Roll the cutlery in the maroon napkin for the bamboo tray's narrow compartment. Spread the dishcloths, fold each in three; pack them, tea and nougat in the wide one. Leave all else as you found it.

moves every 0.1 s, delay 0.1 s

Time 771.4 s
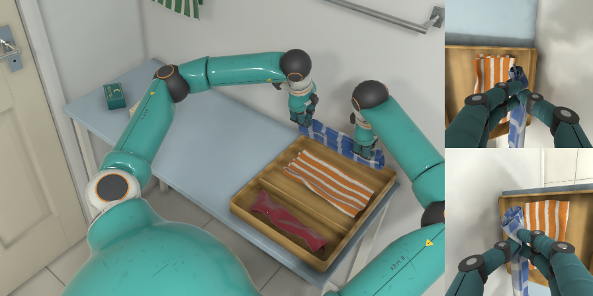C543 R591692460527591532441542431000t500492647i512505648m488505648e597653371 L556692490527591532559458569000t500507647i512497647m488495648e468657478

R510531511 L510531512e505512501
R510531512 L510530512
R509531510 L508531511
R504528504499500501500 L504529504499500501500
R498527497497500502500 L497528497497500502500
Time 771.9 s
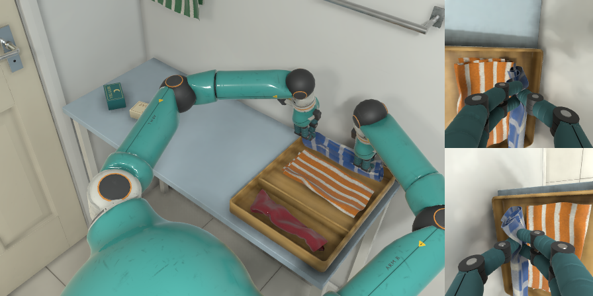C543 R595709466527591532441542431000t500492647i512505648m488505648e597662374 L561709496527591532559458569000t500507647i512497647m488495648e471664478

R491521490494500505500 L491520490494500504500
R486514485492500508500 L487514485492500507500
R486509484491500508500e500501500 L487510484490500508500
R488507485490500508500e498499502 L488508485490500508500
R489506488490500508500 L489506488491500508500
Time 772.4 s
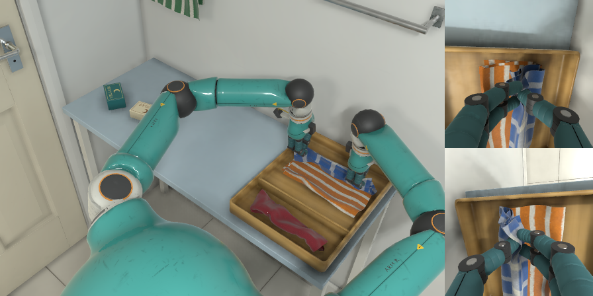C543 R590718459516597519437525426000t500492647i512505648m488505648e597667375 L556719489517597519563475574000t500507647i512497647m488495648e472669479

R491505490492500508500 L491505490492500508500
R494504492494500506500 L494504492493500506500
R496502495495500504500 L496502494495500504500
hold
R499500499
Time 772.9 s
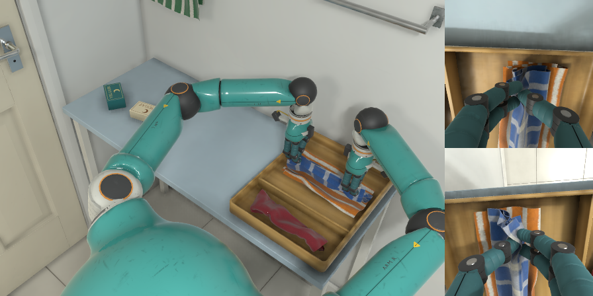C543 R586721455505600506435508424000t500492647i512505648m488505648e596668377 L552721484506600507565491576000t500507647i512497647m488495648e474670478

hold
hold
hold
hold
R502496502 L502496502
R504492505501500499500 L504492505501500499500
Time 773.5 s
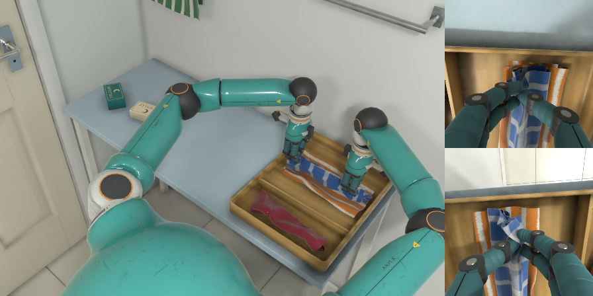C543 R586720455505600506435508424000t500492647i512505648m488505648e596668377 L552721484506600507565491576000t500507647i512497647m488495648e474670478

R506489508503500498500 L506489507502500498500
R508488509503500497500 L507488509503500498500
R510488510504500496500 L509488511504500497500
R510489511504500496500 L509489512505500496500
R511490512505500496500 L510490512505500496500
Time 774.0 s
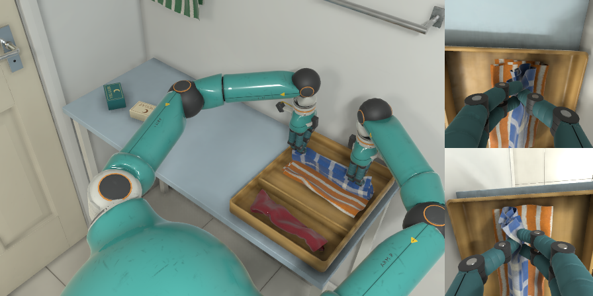C543 R590714460510599512436516425000t500492647i512505648m488505648e594665378 L556715489510599512564485575000t500507647i512497647m488495648e476667477

R511491513505500496500 L511491513505500496500
R512494513504500496500 L512494514504500496500
R512497514504500497500 L512497515504500497500
R513500515503500497500 L512501515503499498500
R512503513 L510504513502499499500
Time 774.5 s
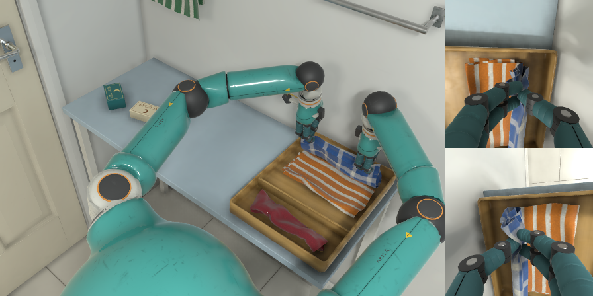C543 R597711467517597520437526427000t500492647i512505648m488505648e592664381 L562711497516597519563475574000t500507647i512497647m488495648e479666475

R504508505499500501500 L504508505499500501500
R497512497497500503500 L497511496497500503500
R494512492496500504500 L493512491495500504500
R493511490495500505500 L492511491494500504500
R493509491494500505500 L493510492494500505500
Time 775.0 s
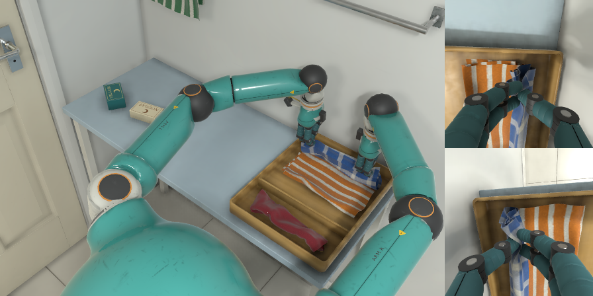C543 R596717467512598514436518425000t500492647i512505648m488505648e590667383 L562717496512598513564482575000t500507647i512497647m488495648e482669474

R493509493494500505500 L494509493495500505500
R495512495494500505500 L495512495494500505500
R498515497494500505500 L497515498494500505500
R502516502496500503500 L502516502496500504500
R506515506498500502500 L506515506498500502500
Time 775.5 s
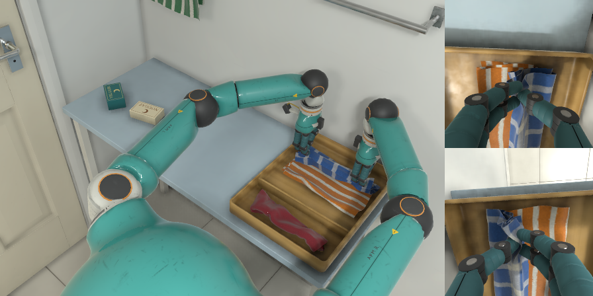C543 R594723464503600504435506424000t500492647i512505648m488505648e587670386 L559723494503600504565495576000t500507647i512497647m488495648e485671473

R507513508 L507514508
R507511509 L507511509
R506509508 L505508508
R504506505 L504505505
R503503503 L502503502
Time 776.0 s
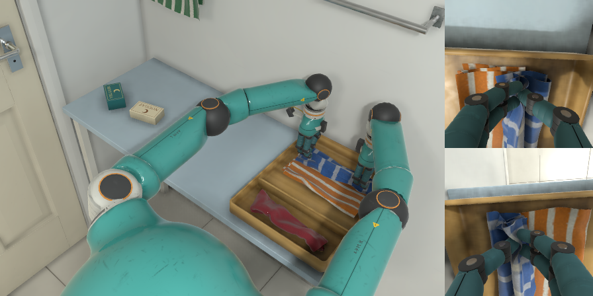C543 R597729468502600503435504424000t500492647i512505648m488505648e579673393 L563729498502600502565497576000t500507647i512497647m488495648e492674468

L501502501i500512494
hold
hold
R499499498499501500500 L499499499500500501500
R497498496498501501500 L498498497499500501500
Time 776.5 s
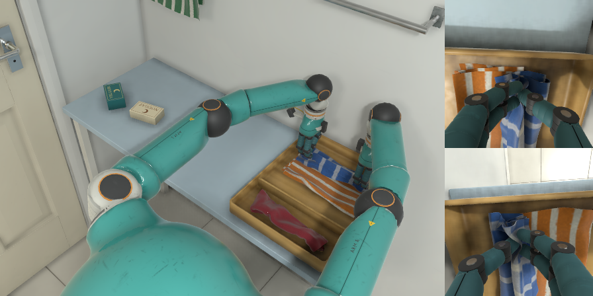C543 R598729469502600503435504424000t500492647i512505648m488505648e577674395 L563730498502600502565497576000t500507647i512497647m488495648e493675468

R496499494498500502500 L496499495498500501500
R494500493498500502500 L494500493498500502500
R493501492498500502500 L493500492498500502500
R493501491498500502500 L493501492498500502500
R493503492498500502500 L493503493
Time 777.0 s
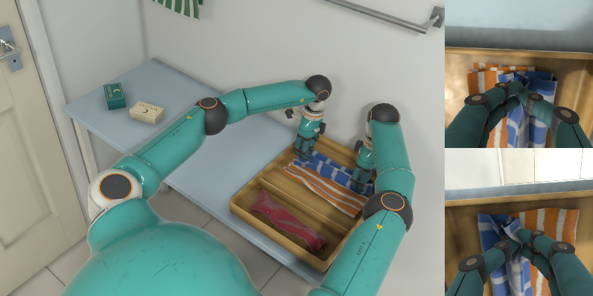C543 R595729465499600499435499424000t500492647i512505648m488505648e581673392 L560729494499600499565501576000t500507647i512497647m488495648e491674469

R493504492498500501500 L493503493499500501500
R493503492 L494503493498500501500
R495502493 L495503493
R496503495499500501500 L496503495
R497502497 L497503497
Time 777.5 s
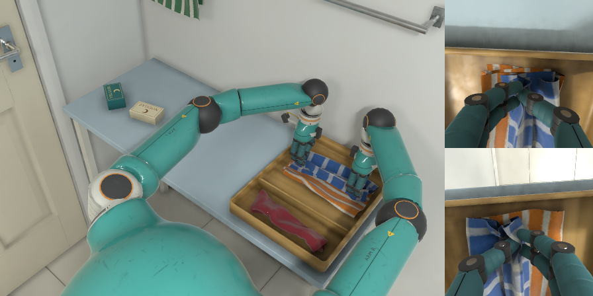C543 R591730461498600497435497424000t500492647i512505648m488505648e586674388 L557731490498600497565504576000t500507647i512497647m488495648e487675472

hold
R500501499
hold
hold
R500499500t500516492 L499501499
Rt500509494i500494496m500492495 L499500499t500491495i500505497m500507496
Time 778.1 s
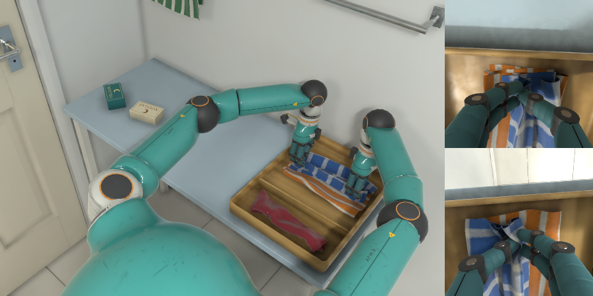C543 R591731460498600497435496424000t500492647i512505648m488505648e587674387 L557731490498600497565503576000t500507646i512497647m488495648e486676473

R499498500501500500500t500496498i500506498m500506498 L499499500t500505498i500492499m500494498
R499498500t500487499i500515499m500515498 L499499500t500514499i500483499m500485499
R500497500t500485500i500516500m500516499 L499498499t500515500i500482500m500483499
R500497500 L500498499i500487500
Rt500495500i500505500m500505500 Li500495500m500494500
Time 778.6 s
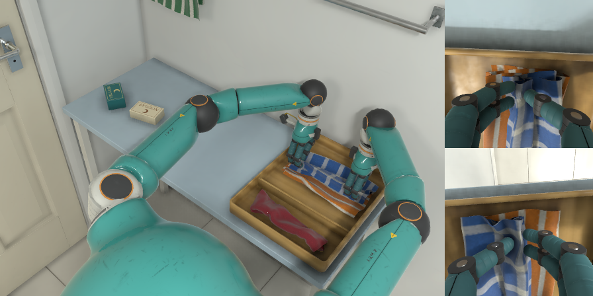C543 R590730460498600497435497424017t500482645i512516646m488516646e587674387 L556730490497600497565504576017t500518645i512484646m488484647e485675473

Rt500499500 Lt500501500m500499500
hold
hold
R501491501501499499500t500494500i500507500m500507500 L501491501501500499500t500506500i500493500m500494500
R501483502503499498500 L501482502503500497500
R502481503504499496500 L502480503504500496500m500494500
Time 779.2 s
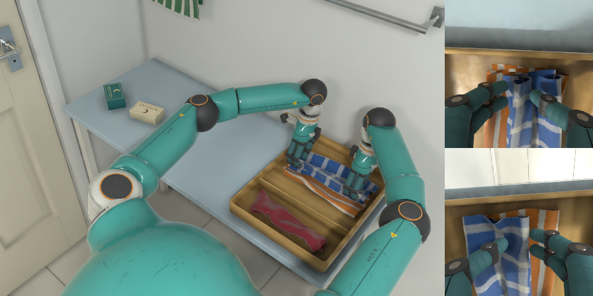C543 R591728460498600498435497424029t500476646i512522647m488522646e587673386 L556729490498600498565503576029t500524646i512478646m488478646e485674473

R505485505504500496500 L505484506505500496500
R509488510505500496500 L508487510505500496500
R510489512506500495500 L510489512505500495500
R506494508 L507493508
L502498502501500499500
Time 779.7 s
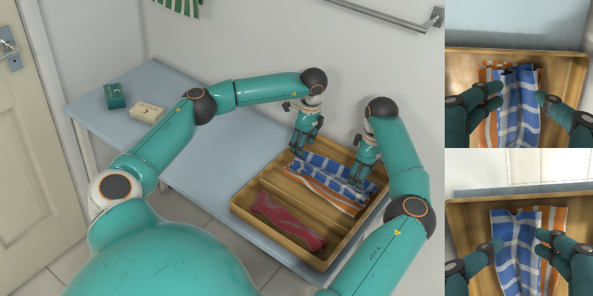C543 R594719465506600507436509424040t500471646i512528647m488528646e588668386 L560720494506600507565491576040t500529646i512472646m488472646e484670473

hold
R500500500
hold
hold
R501500502501500501500t500497500i500502500m500502500 L501500501t500498499i500501500m500501500
R502500504502500503500 L502501502498500499500t500493498i500505499m500505499
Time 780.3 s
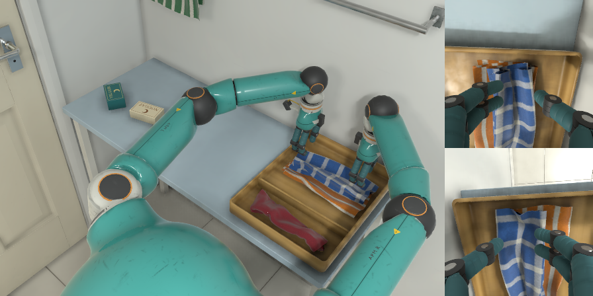C543 R595719465507599508436511424040t500471646i512528647m488528646e588668386 L560719495507599508565490576040t500529646i512472646m488472646e484670473

R502501505502500505500i500502500m500502500 L504501503497500499500t500497500i500502500m500502500
R502502506502500506500 L504502504496500499500t500493499i500505499m500505499
R503503506502500506500 L504503503496500499500t500503501i500499501m500499501
R503503505502500506500 L503504503496500499500
R503503505503500505500 L503505503496500498500
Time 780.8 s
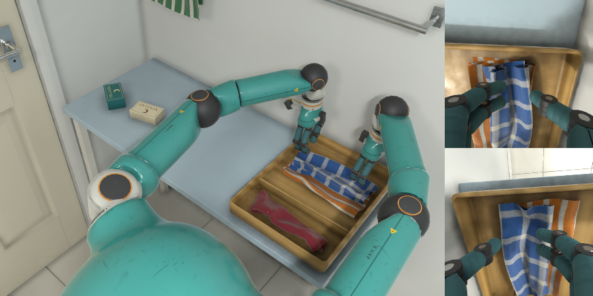C543 R596720468497599512435507424045t500468646i512530647m488530646e586670387 L562721496509600501564493576032t500524645i512475646m488475646e487671472

R502504505503499505500 L502505503496500498500
R502505504503499506500 L502506502496500499500
R502505504503500506500 L502506502496501499500
R503506503502500506500 L501506501
R503507502502500506500 L501507501499500499500
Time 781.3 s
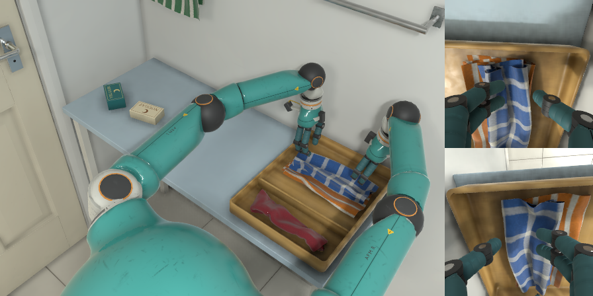C543 R597722471486598517435504424045t500468646i512530647m488530646e584672389 L564724497511599493565498576036t500527645i512474647m488474647e489673470

R502509502 L501509501
R502511502 L500510501
R501513502 L500510500
R501515502 L500510500
R501513501 L500508500
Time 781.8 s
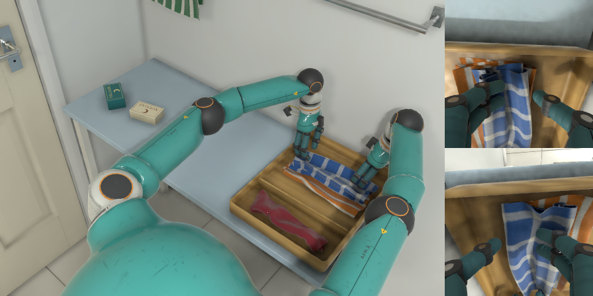C543 R598728472482597518435502424045t500468646i512530647m488530646e582675391 L564729497512599493565498576036t500527645i512474647m488474647e489676470

R500509500 L500506500
R500504500
L500501500
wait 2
Rt500505500i500495500m500495500 Lt500495500i500506500m500506500
hold
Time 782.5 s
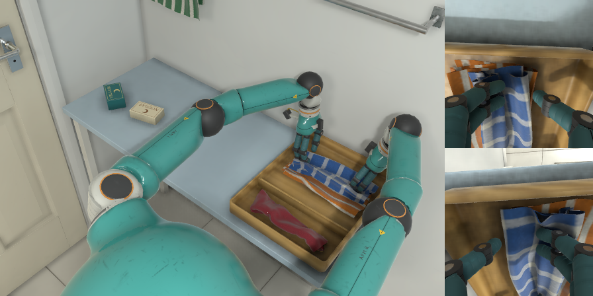C543 R598732472482597518435502424045t500468646i512530647m488530646e581677392 L564731498512599493565498576036t500527645i512474647m488474647e489677471

Rt500505500i500495500 Lt500495500i500506500m500506500
Rt500505500i500495500m500496500 Lt500495500i500506500m500506500
Rt500505500i500495500m500496500 Lt500495500i500506500m500506500
Rt500505500i500495500m500496500 Lt500495500i500506500m500506500
Rt500505500i500495500m500496500 Lt500495500i500506500m500506500
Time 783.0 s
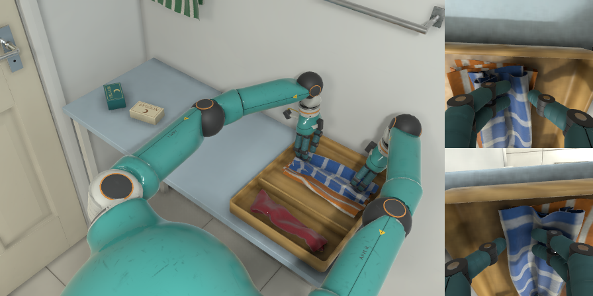C543 R598731472482597518435502424031t500476646i512523647m488524646e581677392 L564731498512599493565498576020t500519645i512483647m488483647e489677471

R499501499t500505500i500495500m500496500 Lt500495500i500506500m500506500
Rt500505500i500495500m500496500 Lt500495500i500506499m500506499
R500500499t500505500i500495500m500496500 L500501499t500495500i500506499m500506499
Rt500505500i500495500m500496500 Lt500495500i500506500m500506500
R500500499t500505500i500495500m500496500 L499500500t500495500
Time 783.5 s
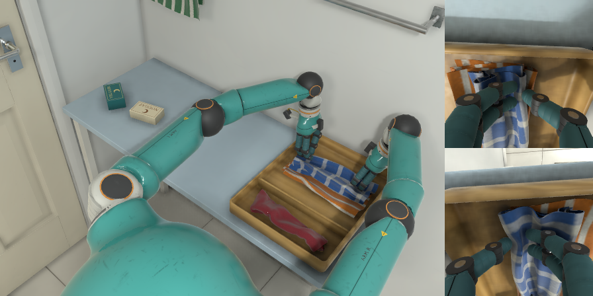C543 R598732472482597518435502424017t500483646i512516647m488518646e582678391 L564731497512599493565498576004t500512645i512491646m488491646e489677471

R499501499t500505500i500495500m500496500 Lt500495500i500505500m500505500
Rt500505500i500495500m500496500 Lt500495500i500506500m500506500
Rt500505500i500495500m500496500 Lt500494499i500506499
R499500499t500505500i500495500m500496500 Lt500497499i500504499m500503499
Rt500506500i500494500m500495501 L500501500t500492497i500507497m500506497
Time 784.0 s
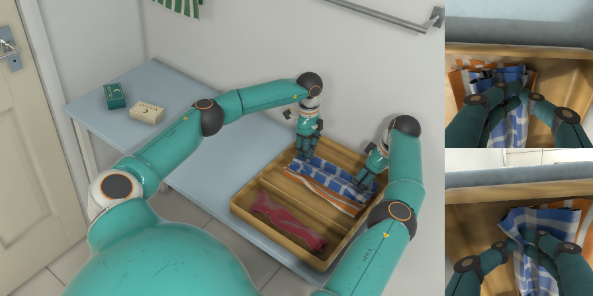C543 R597732472482597518435502424004t500490646i512510647m488513646e583678390 L564731497512599493565498576000t500509647i512495648m488496648e489677471

Rt500507499i500494499m500495500 L500501499t500489495i500510496m500509496
R500501499t500503499i500493499m500494500 Lt500488495i500510495m500509496
Ri500497499m500493499 L499500500
R500501499m500493499
R499501499m500492499
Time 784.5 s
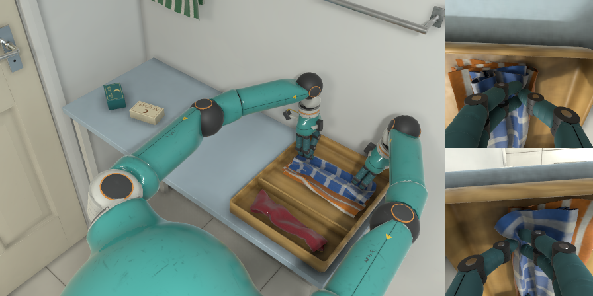C543 R597732471482597518435502424000t500490647i512507648m488508648e584678389 L564731497512599493565498576000t500508647i512496648m488497648e488677471

Rt500507497i500495498m500496498
R500501499t500511496i500492497m500495497
Rt500514494i500490496m500493496
hold
hold
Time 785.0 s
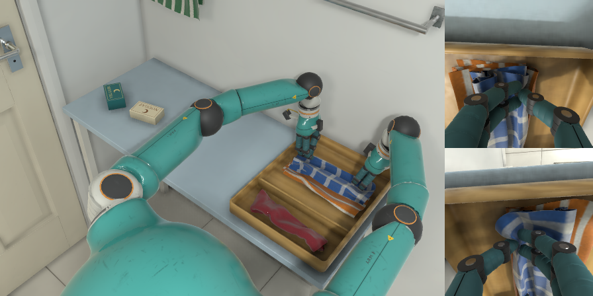C543 R597732471482597518435502424000t500491647i512506647m488506647e585678388 L563731497512599493565498576000t500508647i512496648m488497648e488677471

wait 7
R499494499500500499500t500516492i500488495m500490495 L499495499t500485492i500513494m500512494
R497487498500500498500t500517491i500486494m500488494 L498488497t500483491i500514493m500513493
R495481496500500496500t500517491 L496482495503500499500
R494477494501500494500 L495478493505500498500t500484492
R492476492501500492500 L493477492506500498500m500508496
